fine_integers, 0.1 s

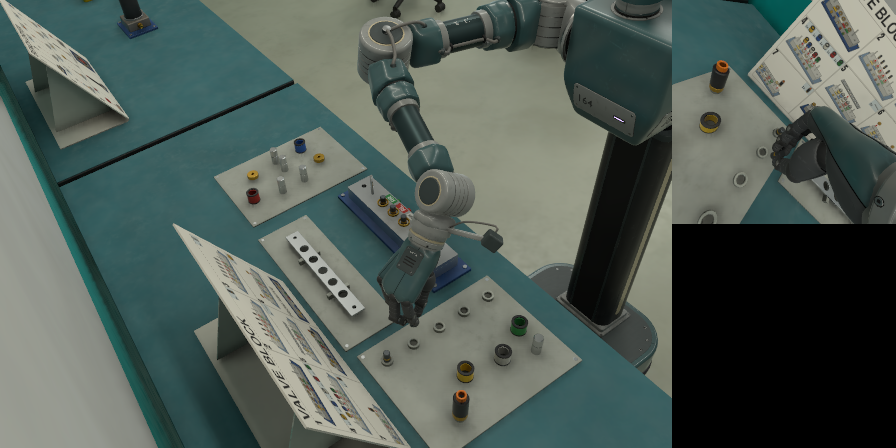R 591 80 873, 0 0 -100, 97 24 0, 4, tips 15 34 124, 24 52 126, 7 55 125, -10 42 58, -22 41 53. Base. Camera 957 576 1733, -31 -63 -71, -84 54 -11
59145,7968,87298,-19304,-24784,-30,383,1520,3447,12413,2361,5192,12566,671,5467,12548,-990,4207,5814,-2178,4113,5253,0,0,0

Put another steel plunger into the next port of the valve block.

56714,4870,88257,-19831,-24346,-32,0,1520,4150,12213,2290,4925,12430,621,5164,12421,-1067,4282,5752,-2156,4113,5238,1,-6,-1
